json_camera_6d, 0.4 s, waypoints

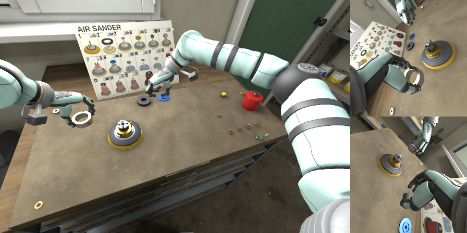R -62 -75 544, -8 66 74, -98 8 -18, 9, tips 14 25 91, 15 55 92, 5 37 62. L -286 3 449, -9 67 74, -48 62 -62, 48, tips 12 -8 105, 20 -68 105, 5 -69 105. Base. Head -21 36. Camera 478, 8 -67 -74
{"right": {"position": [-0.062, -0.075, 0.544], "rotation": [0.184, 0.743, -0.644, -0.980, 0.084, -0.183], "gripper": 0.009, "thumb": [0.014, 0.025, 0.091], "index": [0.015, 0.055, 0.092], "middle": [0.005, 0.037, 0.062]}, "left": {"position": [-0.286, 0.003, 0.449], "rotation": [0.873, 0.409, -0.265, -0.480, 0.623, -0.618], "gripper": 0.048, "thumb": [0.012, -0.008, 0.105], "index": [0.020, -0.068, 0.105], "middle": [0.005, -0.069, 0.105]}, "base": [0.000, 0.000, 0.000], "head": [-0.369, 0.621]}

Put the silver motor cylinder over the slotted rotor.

{"right": {"position": [-0.062, -0.075, 0.544], "rotation": [0.184, 0.743, -0.644, -0.979, 0.084, -0.184], "gripper": 0.008, "thumb": [0.014, 0.025, 0.091], "index": [0.014, 0.055, 0.091], "middle": [0.005, 0.036, 0.062]}, "left": {"position": [-0.250, -0.005, 0.445], "rotation": [0.496, 0.670, -0.552, -0.864, 0.321, -0.387], "gripper": 0.033, "thumb": [0.013, -0.022, 0.104], "index": [0.019, -0.061, 0.105], "middle": [0.005, -0.062, 0.104]}, "base": [0.000, 0.000, 0.000], "head": [-0.368, 0.621]}
